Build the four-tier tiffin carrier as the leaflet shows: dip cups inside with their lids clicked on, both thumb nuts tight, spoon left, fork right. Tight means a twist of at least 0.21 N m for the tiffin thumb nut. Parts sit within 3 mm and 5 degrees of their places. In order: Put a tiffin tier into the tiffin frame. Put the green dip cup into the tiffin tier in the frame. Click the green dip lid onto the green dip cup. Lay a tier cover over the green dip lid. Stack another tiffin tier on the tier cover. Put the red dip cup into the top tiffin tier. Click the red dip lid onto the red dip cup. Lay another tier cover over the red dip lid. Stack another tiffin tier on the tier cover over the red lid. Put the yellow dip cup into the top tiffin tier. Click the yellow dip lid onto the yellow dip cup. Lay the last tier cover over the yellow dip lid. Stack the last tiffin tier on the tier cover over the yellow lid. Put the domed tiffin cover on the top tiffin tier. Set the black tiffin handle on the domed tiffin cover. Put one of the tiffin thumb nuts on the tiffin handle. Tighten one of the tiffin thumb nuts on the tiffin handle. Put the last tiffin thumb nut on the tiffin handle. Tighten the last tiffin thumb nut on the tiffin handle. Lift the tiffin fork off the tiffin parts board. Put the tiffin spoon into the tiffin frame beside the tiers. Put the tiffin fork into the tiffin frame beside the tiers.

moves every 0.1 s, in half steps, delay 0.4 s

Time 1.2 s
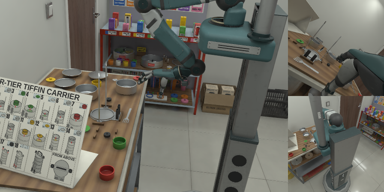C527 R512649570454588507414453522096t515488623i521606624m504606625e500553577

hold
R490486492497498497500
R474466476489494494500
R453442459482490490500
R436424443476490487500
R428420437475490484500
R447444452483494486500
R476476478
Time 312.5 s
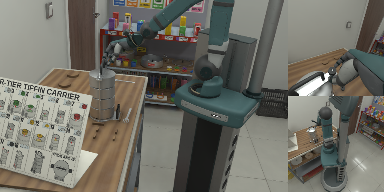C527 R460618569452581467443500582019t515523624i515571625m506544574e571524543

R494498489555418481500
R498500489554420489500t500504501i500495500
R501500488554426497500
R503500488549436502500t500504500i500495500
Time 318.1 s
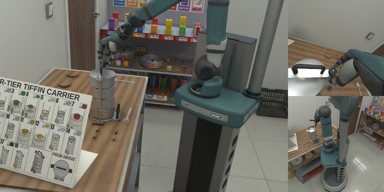C527 R459618568491598485413499549019t514523624i515571626m507543573e566524544

R502502490532460503500t501504500i501493500
R501500496512484503500i500498499
R500500498502498500500i501494498
R500500498496504499500t501509497i502488496m500500497
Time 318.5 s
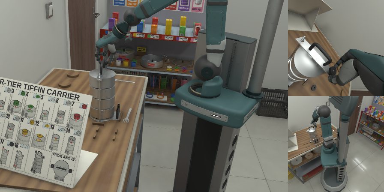C527 R459618568499598521400500495014t515526624i515567626m506543574e565524545

R498500502478526497500t501515495i503482494
R497498505460552496500t501516495i503482494
R498498510447570499500m500500497
R502498511445578507500m500500497
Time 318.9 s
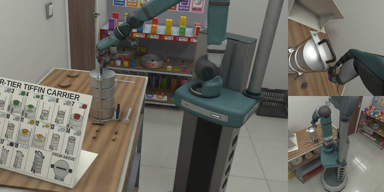C527 R459618568492593535403500477012t515527624i515566626m506543574e566524544

R504498511446582515500t504516495m500500497
R506500510446582523500t505516496m500500497
R510502508448578532500
R511504506451572539500t505512497i502488497m500500498
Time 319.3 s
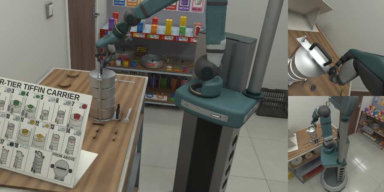C527 R459618568501600507401500514011t513528624i515564625m506543570e564524545

R511506504455562546500t501504499i500496499m500500501
R511506504461550547500t499498500i500501500
R507504504475530531500t500496500i500503500
R503502503489512512500t500496500
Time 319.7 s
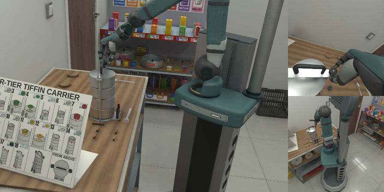C527 R459618568483596477420500560010t512528624i515564625m506544567e567524544

hold
Rt501499500i500502500m500500502
Ri500502500
Rt502499501i500502500m500500502
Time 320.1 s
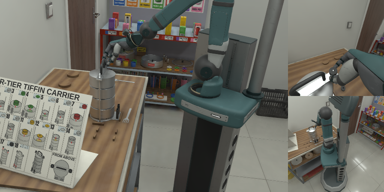C527 R460618568447578466446500584013t512527624i515566625m506543568e571524543

Rt502499501i500502500m500500502
Rm500500502
R498500500503496497500m500500502
R494498499517482479500m500500502
R490496498531462462500m500500502
R488494497540446455500m500500502
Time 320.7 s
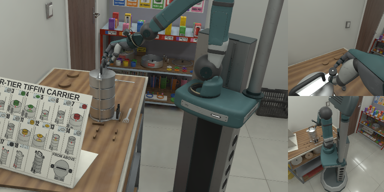C527 R460618568446577466447500585018t514523624i515569625m506543570e571524543

R489494496546436457500
R491496492551426464500
R492498490553420471500
R494498489553420481500
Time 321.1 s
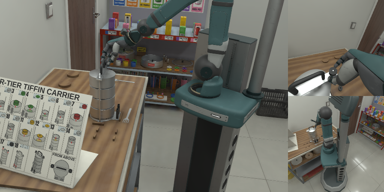C527 R460618568467590470432499574019t515523625i515571625m506543573e568524544

R499500487554420489500t501506500i500495500
R501500488554424497500
R503502488551434503500t500506500
R502502492532460505500t500500499i500495500
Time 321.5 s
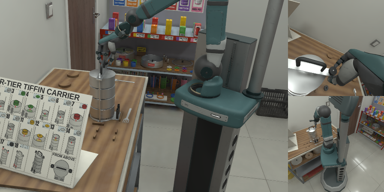C527 R459618568499600498404500529019t515523625i515571625m506543574e564524545

Rt500503499i500497499
Rt500509498i501491498m500500498
R500500498496504499500t501516496i502486496m500500497
R500498502478526497500t501518495i502484495m500500497
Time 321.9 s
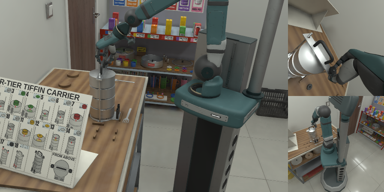C527 R459618568493594533402500479013t516527625i515567626m506543574e566524544

R497498505460552496500t502518495i503483495m500500497
R496498509447570499500m500500497
R500498510446576505500m500500497
R504500509446582515500t505518495i502485495m500500497
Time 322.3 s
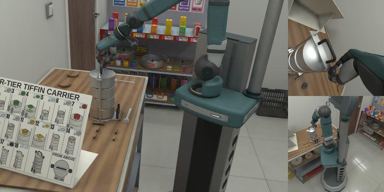C527 R459618568492594534403500478011t515528624i515565625m507543573e566524544

R506500510446582523500
R509502508446580531500t507518495m500500497
R509504506449574538500t505513497i501488497
R511504504455562546500t501504499i500496499m500500501
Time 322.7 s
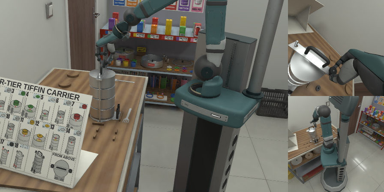C527 R459618568499600498404500528010t512529624i516564625m507543569e564524545

R511506504461552547500t499499500i500501500
R507504504475532531500t500496500i501503500
R500502502492510510500t501495500i501504500
R494498501514484483500t501496500
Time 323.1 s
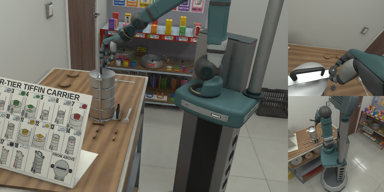C527 R460618568468590470432500573010t513529624i515565625m507544565e570524543

R490496500531462462500
R490494498541446453500t501499500m500500503
R489494496546436457500t502499500i499500500m500500505
R490496492551426464500i499500500m500500505
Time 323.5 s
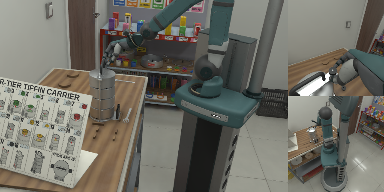C527 R460618568447578466446500584015t512526624i516568626m507543568e571524543

R492498490553420472500t502500500
R496498489555418481500m500500502
R499500487554420489500t501505500i500494500
R501500486554426497500
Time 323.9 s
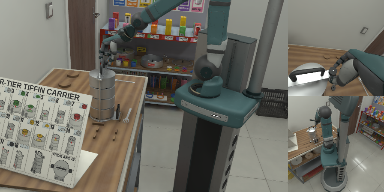C527 R459618569482596477420500561018t513523624i516570626m507543570e567524544

R503502488549436502500i500494500
R504502493532460503500t500504500i500499499
R501500494512484501500t500504500i500499499
R501500496t500504500
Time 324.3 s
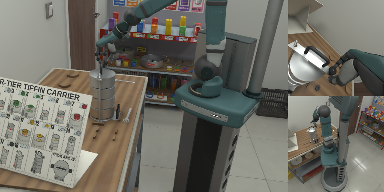C527 R459618568500599512400500508017t515524624i515569626m507543574e564524545

R500500498496504499500t501502499i501494499
R497500503480526498500t502509497i502487497m500500498
R496498507460552497500t502515496i503481495m500500497
R498498508449570499500t503516495i503482494m500500497
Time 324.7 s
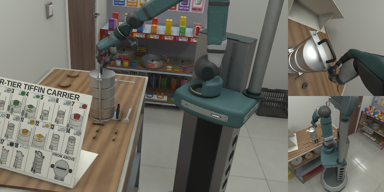C527 R459618568492594534403500477012t515528624i515567626m507543574e566524544

R502498509445576507500t503517495m500500497
R504500509444582515500i502484495m500500497
R506500510444582523500t505517495m500500497
R509502508446578531500t506517495m500500497
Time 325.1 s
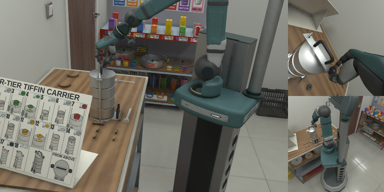C527 R459618568498598522400499494010t514529624i515565625m507543572e564524545

R511504506451572539500t505512497i502488497
R511506504455562546500t502504499i501496499m500500501
R509506504459552547500t500498500i500501500
R505504503475532531500t500496500i500503500
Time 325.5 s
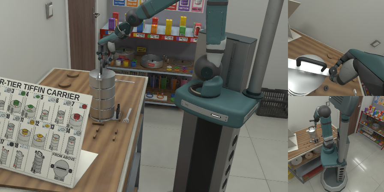C527 R459618568491598485412500548010t512529624i515564625m507544569e565524545

R502502502492510510500t500495500i500503499
R494498501514484483500
R490494500531462462500i500502500
R488494497541446453500t502499500m500500502
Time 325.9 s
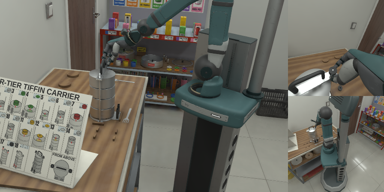C527 R460618568453582467442500582011t511529624i515566626m507543568e571524543

R489496496546436457500t503499501m500499503
R491496492551426464500i500501500m499500502
R494496490553420472500m499500502
R496498489553420481500t501500500m499500502
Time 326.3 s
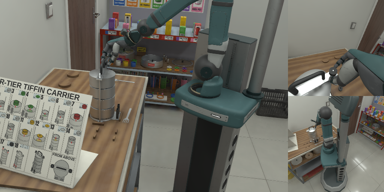C527 R460618568462587469436499577017t511524624i515569625m507544569e570524543

R497500487554420489500t501506500i500496500m500500503
R499500487554424497500
R503502488551434503500
R504502493532460503500t500505500i500496500m500501501
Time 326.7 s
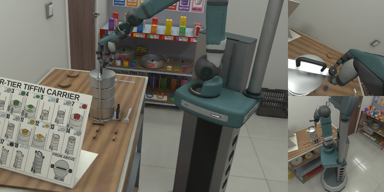C527 R459618568497600493407499536019t514523625i515570625m506543571e564524545

Rt500503499i500497499
Rt500508498i501491498m500500498
R498500500496504499500t501514495i502485495m500500497
R498498502478526497500t501516495i502484495m500500497
